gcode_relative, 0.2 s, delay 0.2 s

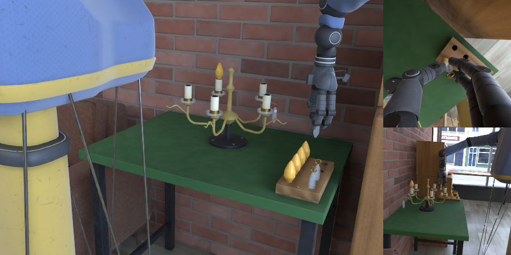R 646 -445 164, 0 0 -100, -78 -63 0, 2, tips 0 -14 177, 15 12 178, -15 10 178. Base. Camera -544 -728 520, 80 51 -32, 54 -84 2

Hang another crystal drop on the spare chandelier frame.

G91 G1 X3.1 Y25.5 Z-22.7 A-0.1 B0.0 C-16.1 S0.0
